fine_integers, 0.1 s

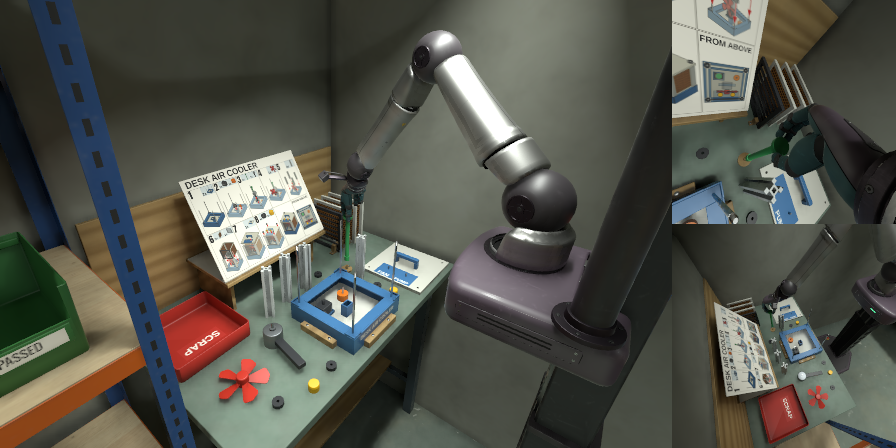R 617 -196 219, 0 0 -100, 70 -71 0, 23, tips 15 27 124, 24 64 125, 7 66 125, -10 40 61, -21 40 55. Base. Camera -15 675 735, 55 -70 -46, -78 -62 1
61716,-19587,21944,29083,11873,49,2344,1539,2654,12408,2430,6438,12535,670,6557,12494,-974,4013,6066,-2082,3984,5503,0,0,0

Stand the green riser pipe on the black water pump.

61184,-16189,28181,29242,11493,39,847,1704,4595,11842,2266,5421,12251,617,5666,12118,-978,4016,5841,-2093,3989,5352,-9,0,0
